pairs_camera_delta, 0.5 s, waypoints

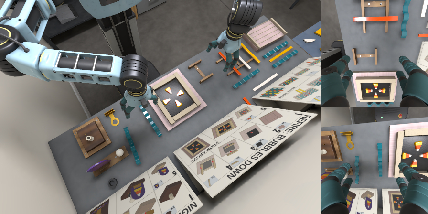R -79 -8 597, -6 35 93, 86 -45 23, 101, tips 19 -59 131, 19 59 131, -19 59 131, -19 -59 131. L 261 -216 682, 1 31 95, 52 81 -27, 103, tips 18 60 131, 19 -59 131, -19 -59 131, -19 59 131. Base. Camera 739, -1 -31 -95

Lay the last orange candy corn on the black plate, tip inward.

done
